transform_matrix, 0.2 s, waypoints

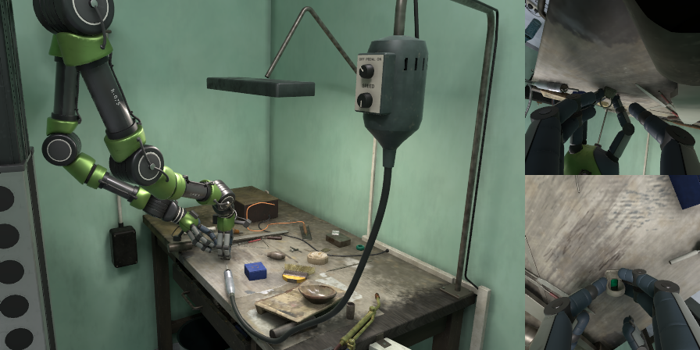R 489 72 21, -1 0 -100, -54 -84 0, 13, tips 0 -14 143, 12 16 146, -12 16 146. L 453 113 40, 57 -60 -56, 62 76 -18, 45, tips 0 32 146, 12 -31 146, -12 -31 147. Base. Camera 83 -1252 645, 36 90 -25, 93 -37 1
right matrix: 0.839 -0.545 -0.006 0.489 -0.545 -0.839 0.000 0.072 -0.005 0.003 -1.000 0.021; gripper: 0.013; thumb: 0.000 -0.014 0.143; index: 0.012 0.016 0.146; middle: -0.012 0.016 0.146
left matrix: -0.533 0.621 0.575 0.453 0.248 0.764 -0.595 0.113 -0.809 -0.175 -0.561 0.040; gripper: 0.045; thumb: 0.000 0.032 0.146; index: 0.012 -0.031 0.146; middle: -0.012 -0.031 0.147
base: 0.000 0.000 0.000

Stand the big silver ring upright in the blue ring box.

right matrix: 0.839 -0.544 -0.006 0.488 -0.544 -0.839 0.000 0.072 -0.005 0.003 -1.000 0.024; gripper: 0.000; thumb: 0.000 0.003 0.135; index: 0.012 -0.001 0.139; middle: -0.012 -0.001 0.139
left matrix: -0.533 0.621 0.575 0.453 0.248 0.764 -0.595 0.113 -0.809 -0.175 -0.562 0.040; gripper: 0.046; thumb: 0.000 0.032 0.145
